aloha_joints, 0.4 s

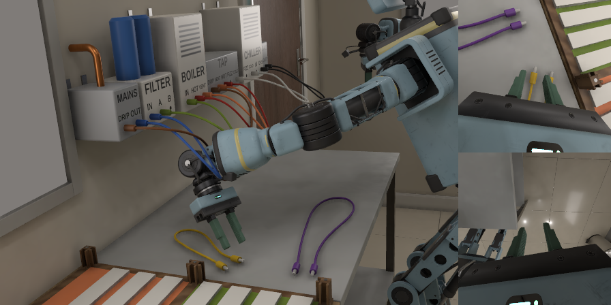R joints 138 77 -98 129 -78 96 -152, 368 -341 230, 0 1 -100, 43 -90 -1, 35. L joints 85 74 -74 59 69 -105 145, 320 718 55, -58 20 -79, 32 95 0, 35. Torso joints 409. Base. Camera -355 1685 613, 55 -79 -28, -83 -55 -7
[1.478, 1.300, -1.290, 1.034, 1.206, -1.824, 2.539, 0.32, 2.400, 1.340, -1.706, 2.259, -1.354, 1.683, -2.659, 0.32, 0.409, 0.000, 0.000, 0.000]

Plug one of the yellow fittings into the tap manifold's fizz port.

[1.418, 1.264, -1.294, 0.975, 1.216, -1.752, 2.535, 0.32, 2.400, 1.341, -1.706, 2.259, -1.354, 1.684, -2.659, 0.32, 0.409, 0.000, 0.000, 0.000]
